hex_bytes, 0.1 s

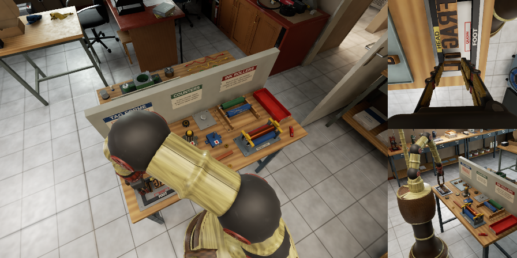R -255 929 235, 0 100 -1, 41 -1 -91, 49. Base. Camera 1000, 0 85 53, 100 0 0

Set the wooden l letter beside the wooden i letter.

8008028498017FF7E6ABF800800800
